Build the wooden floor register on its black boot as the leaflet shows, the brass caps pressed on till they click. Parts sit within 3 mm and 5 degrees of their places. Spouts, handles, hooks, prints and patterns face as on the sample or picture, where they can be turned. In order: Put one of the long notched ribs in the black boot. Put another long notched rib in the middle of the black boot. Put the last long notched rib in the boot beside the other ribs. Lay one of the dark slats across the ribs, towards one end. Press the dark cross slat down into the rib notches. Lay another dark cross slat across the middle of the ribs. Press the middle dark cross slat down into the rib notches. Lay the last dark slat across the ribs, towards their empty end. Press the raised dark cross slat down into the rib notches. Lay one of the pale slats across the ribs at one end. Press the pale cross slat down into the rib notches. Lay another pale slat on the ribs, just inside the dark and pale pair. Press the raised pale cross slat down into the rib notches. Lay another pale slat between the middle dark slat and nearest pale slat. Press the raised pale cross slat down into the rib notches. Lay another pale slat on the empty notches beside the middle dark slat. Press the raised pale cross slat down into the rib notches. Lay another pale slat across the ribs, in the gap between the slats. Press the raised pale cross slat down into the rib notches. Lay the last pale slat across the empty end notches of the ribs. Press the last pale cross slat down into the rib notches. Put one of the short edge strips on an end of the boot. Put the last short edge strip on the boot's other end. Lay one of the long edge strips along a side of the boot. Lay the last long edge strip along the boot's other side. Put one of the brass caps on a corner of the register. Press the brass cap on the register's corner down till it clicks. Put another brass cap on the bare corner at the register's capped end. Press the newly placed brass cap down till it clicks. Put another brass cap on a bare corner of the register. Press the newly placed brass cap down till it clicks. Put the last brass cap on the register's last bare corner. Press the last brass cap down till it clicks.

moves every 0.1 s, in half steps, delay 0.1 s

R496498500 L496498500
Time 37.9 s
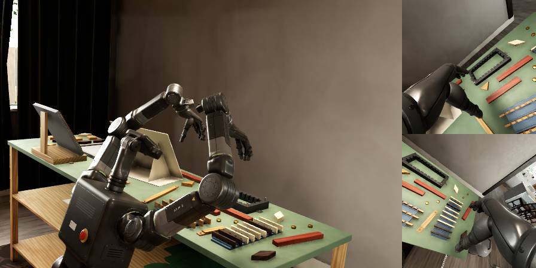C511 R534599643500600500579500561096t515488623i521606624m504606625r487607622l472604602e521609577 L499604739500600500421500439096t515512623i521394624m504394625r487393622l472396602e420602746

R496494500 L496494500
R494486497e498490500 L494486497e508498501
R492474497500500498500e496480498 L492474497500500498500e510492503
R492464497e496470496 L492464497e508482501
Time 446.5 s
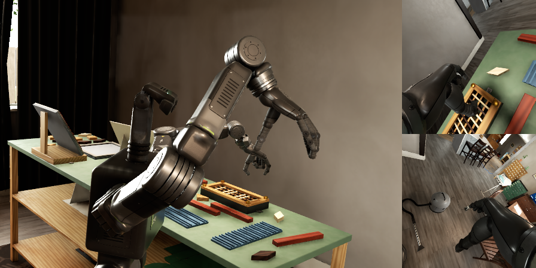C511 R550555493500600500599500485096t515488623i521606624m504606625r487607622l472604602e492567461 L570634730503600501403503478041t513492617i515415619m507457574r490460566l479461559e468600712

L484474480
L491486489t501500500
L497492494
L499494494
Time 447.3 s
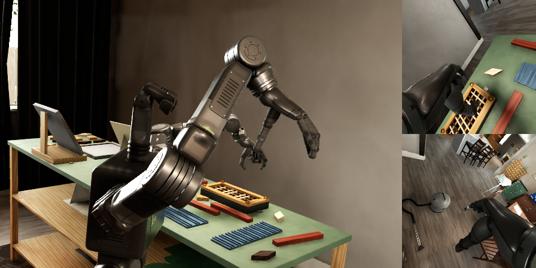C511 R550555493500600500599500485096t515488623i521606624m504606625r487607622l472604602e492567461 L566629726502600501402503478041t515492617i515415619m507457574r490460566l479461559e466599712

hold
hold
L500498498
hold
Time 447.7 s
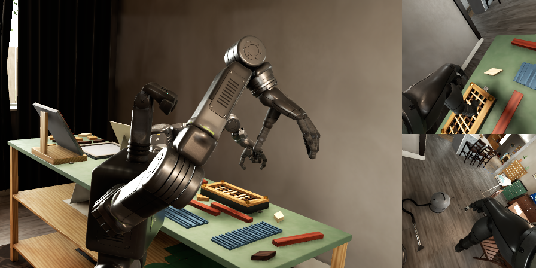C511 R550555494500600500599500485096t515488623i521606624m504606625r487607622l472604602e492567461 L566629726502600501402503478041t515492617i515415619m507457574r490460566l479461559e466599712

hold
hold
hold
hold
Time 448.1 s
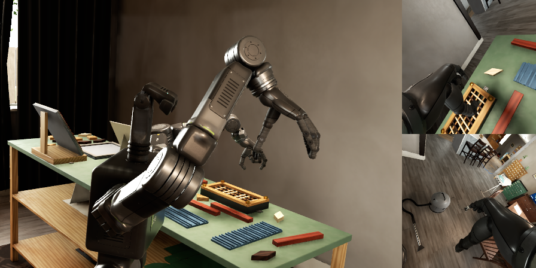C511 R550555493500600500599500485096t515488623i521606624m504606625r487607622l472604602e492567461 L566629726502600501402503478041t515492617i515415619m507457574r490460566l479461559e466599712

done
